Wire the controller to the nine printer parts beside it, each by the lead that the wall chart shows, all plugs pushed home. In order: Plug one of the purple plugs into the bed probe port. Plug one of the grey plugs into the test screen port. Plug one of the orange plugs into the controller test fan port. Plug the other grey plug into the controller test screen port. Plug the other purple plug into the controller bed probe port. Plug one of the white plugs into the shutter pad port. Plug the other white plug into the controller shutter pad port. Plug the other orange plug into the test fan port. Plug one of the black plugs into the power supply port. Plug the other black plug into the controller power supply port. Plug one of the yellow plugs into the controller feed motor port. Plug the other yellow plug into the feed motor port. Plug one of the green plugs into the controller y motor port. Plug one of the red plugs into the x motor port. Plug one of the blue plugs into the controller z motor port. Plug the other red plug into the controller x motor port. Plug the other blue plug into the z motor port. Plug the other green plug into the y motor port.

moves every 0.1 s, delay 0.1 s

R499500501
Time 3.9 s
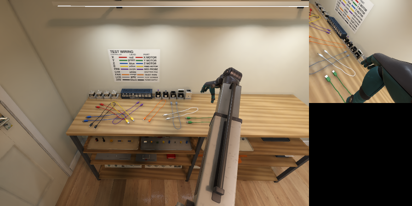C540 R588636429500600500470500596093t515490622i521603619m504605623r487605619l472601598e590591382

Rm500499500
Ri498500500m500485501r500493502l500498501
Ri496500500m500461494r500464501l501481507
Ri495500500m501442477r501442485l504457503
Rm502449466r503439464l509440482
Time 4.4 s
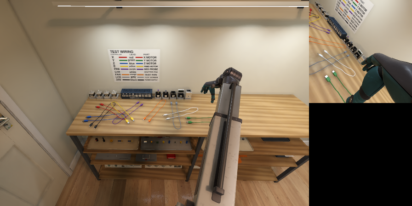C540 R588636429500600500471500596086t515490622i518603619m504578622r487583623l472590603e590591382

Rm502470470r504461462l509452467
Rm501489484r503484472l507474470
Rm501497493l503492484
Rm500499498l502498495
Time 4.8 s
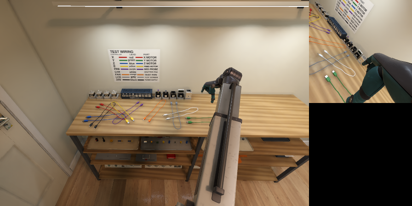C540 R588636429500600500471500596065t515490622i516603619m506537589r491532582l481533574e590591382

R500497501r500499498l501500498
R500491501r500500498e500490500
R500483500r500500498e500482500
R499477500e500477500
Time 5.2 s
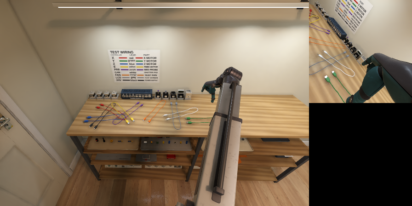C540 R588634429500600500471500596065t515490622i516603619m506536587r491532579l482533571e590591382

R499475501e500475500
R499476501e500476501
R500481501e500481501
R500490501
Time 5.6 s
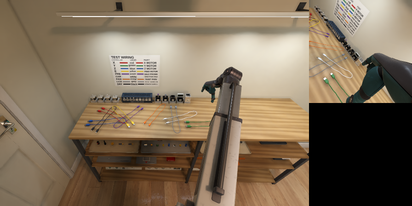C539 R585632431500600500469500595065t515490622i516603619m506536587r491532578l482533571e587589384

hold
hold
hold
hold
hold
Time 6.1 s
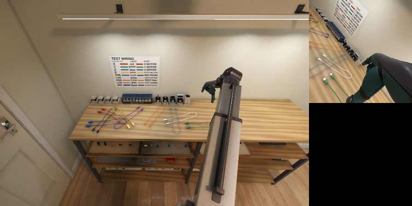C540 R585634428500600500470500595065t515490622i516603619m506536587r491532578l482533571e587589381

B502502500
B509507500
B518514500
B527520500
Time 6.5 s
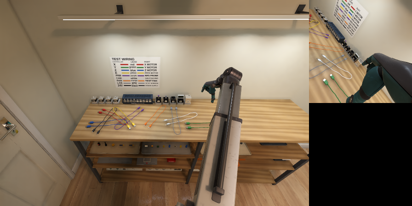C540 R586636434500600500469500595065t515490622i516603619m506536587r491532578l482533571e589591386

B534526500
B541531500
B546535500
B550538500
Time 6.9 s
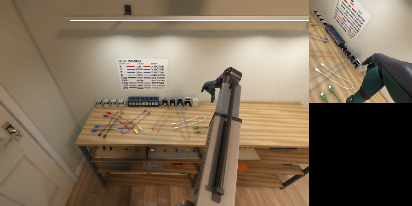C539 R583633435500600500470500596065t515490622i516603619m506536587r491532578l482533571e587589386

B552540500
B553541500
B552540500
B549538500
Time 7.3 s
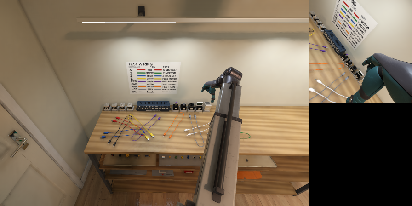C539 R583631435500600500469500595065t515490622i516603619m506536587r491532578l482533571e588586385

B544534500
B538529500
B532524500
B524518500
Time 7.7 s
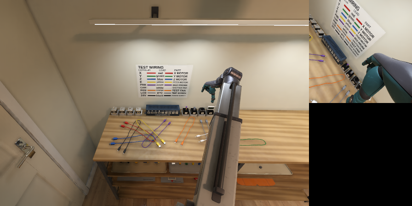C540 R583637431500600500470501595065t515490622i516603619m506536587r491532578l482533571e587592382

B514511500
hold
hold
hold
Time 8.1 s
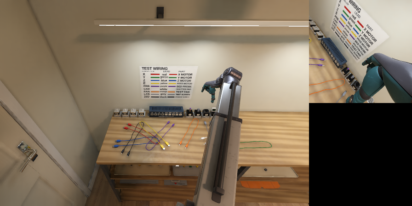C540 R586631427500600500471501596065t515490622i516603619m506536587r491532578l482533571e588586380

hold
hold
hold
hold
R477513500498501501500t500502500i499498501
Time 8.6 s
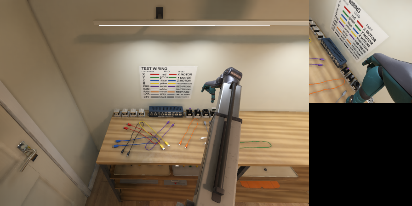C540 R585631428500600500471500596065t515490622i516603619m506536587r491532578l482533571e587586380

R455526498497503502500t500506500i499495501
R445531498496504502500t500509500i499492502
R446531498496503502500t500510500i500491502
R447531498497503502500t500511500i500494502
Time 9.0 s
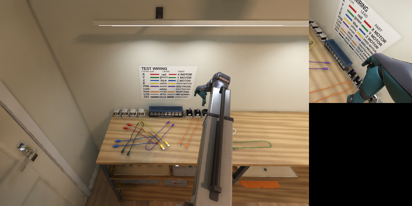C540 R570640427498600496474503597057t515496622i515598620m506536587r491532578l482533571e574593380

R447531497497503502500t500511500i500495501
R447530497496503502500t500511500i500495501
R447530498496503503500t500509500i500492501
R447531498497504503500t500506500i500492501
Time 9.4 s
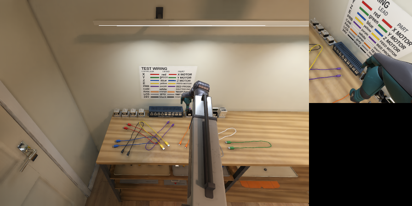C540 R547653425495599491478508597040t515509622i515591622m506536587r491532578l482533571e555604380

R447531498497504502500t500504500i500491501
R447531498497503503500t500504500i500490501
R447530498497503503500t500504500i500489500
R448530497496503503500t500505500i500491500
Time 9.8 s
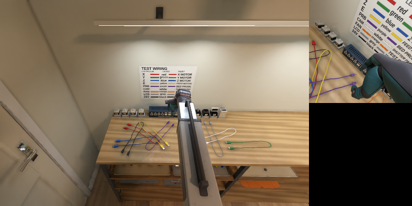C540 R524667424491599486483512598027t515516622i515580623m506536587r491532578l482533571e537615380

R448530498496503503500t500506500
R452530498497503503500t500506500i500496500
R457531498498503502500t500506500
R469530499499502502500t501505498i501490498m500500499r500499498l501500499
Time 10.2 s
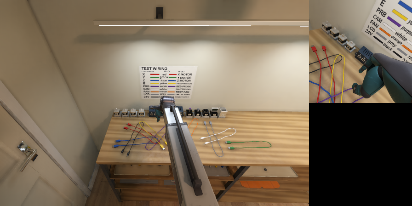C540 R502680423487597481487517598016t515522622i515571623m506536587r491532578l482533571e519625381

R481527499499501501500t500500499i500499500m500500499r500500499l501500500
R492518500t500501500i500499500
R497508501i499505501m500500501l500500501
R500502501500500501500m500500501
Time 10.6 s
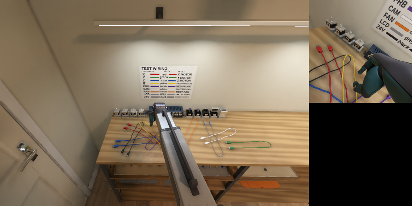C540 R492691422485597480489518598011t515525621i516567623m506536586r492532578l482532570e511634381

R500501500
hold
hold
hold
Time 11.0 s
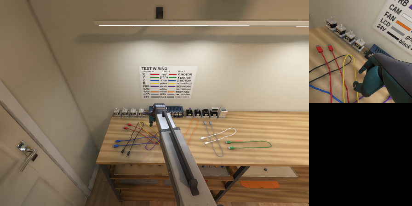C540 R492692422484597480489518598011t515526622i515569623m506536587r492532578l482532571e511635381

hold
hold
R501500502
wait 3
R508500501501513502500
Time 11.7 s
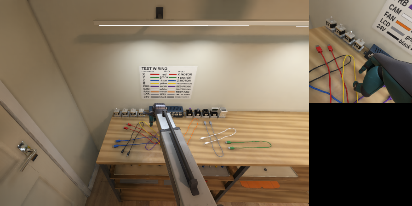C540 R492691422484597480489518598011t515526622i515569623m506536587r492532578l482532571e511635381

R515500502502525503500
R518500502502528504500
R517500502503527504500
R516500502503527503500
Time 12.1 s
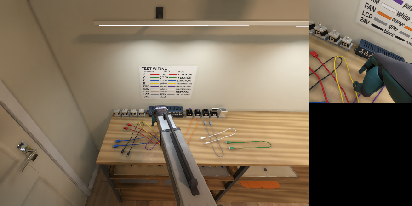C540 R499691423473596492526516595011t515526622i515569623m506536587r492532578l482532571e513636376

R515500502503528502500
R516500502504530502500
R518500502505531502500
R518501502505532501500
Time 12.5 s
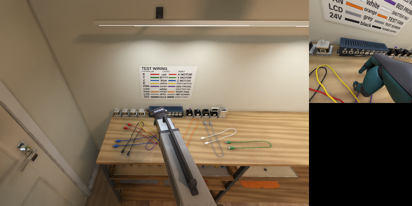C540 R505691424470595507559513580011t515526622i515569623m506536587r492532578l482532571e512637373

R517501502505532501500
R516501502505531500500
R515500502504529499500
R514500502504528499500
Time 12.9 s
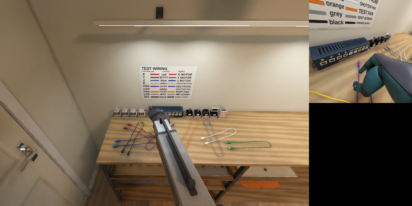C540 R512691425476593527588509546011t515526622i515569623m506536587r492532578l482532571e508639372

R514501502504529499500
R515501503504530498500
R516500504504531497500
R515500504504532497500
